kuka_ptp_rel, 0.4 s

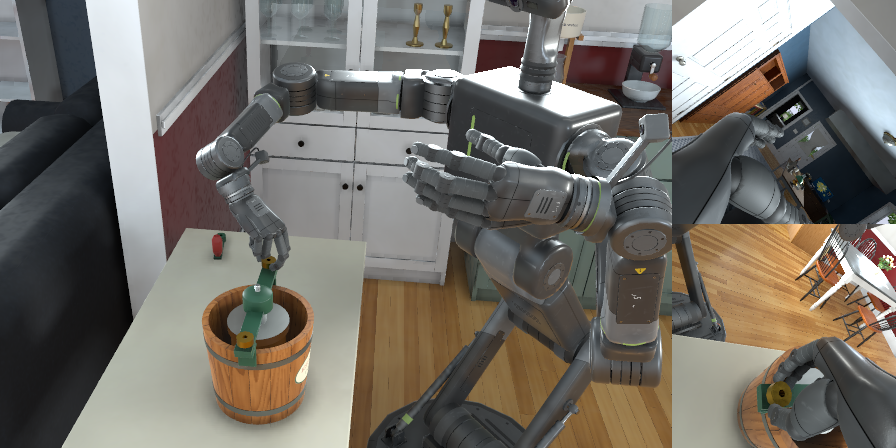R joints 90 44 -99 78 128 -74 -85, 472 -191 242, 0 -1 -100, -36 93 -1, 23, tips 14 29 124, 24 66 125, 7 67 125, -10 40 59, -21 40 54. L joints 52 38 13 101 84 -64 72, 504 302 680, 25 -96 16, -96 -27 -11, 96, tips 15 12 123, 21 -106 124, 4 -106 125, -13 -107 122, -28 -104 102. Torso joints 337. Base. Camera 990 786 964, -49 -71 -50, -83 55 4

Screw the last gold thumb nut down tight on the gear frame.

R: PTP_REL {A1 9.28, A2 9.25, A3 -12.37, A4 18.96, A5 -16.30, A6 28.75, A7 48.01}
R: GRIP(7.5)
R: SET_ring({ring_x 0.1, ring_y 1.0, ring_z -1.5})
R: SET_little({little_x -0.4, little_y 1.5, little_z -2.7})
L: PTP_REL {A1 0.35, A2 0.01, A3 -0.24, A4 -0.27, A5 -0.07, A6 0.00, A7 0.02}
SET_torso({t1 -1.3})
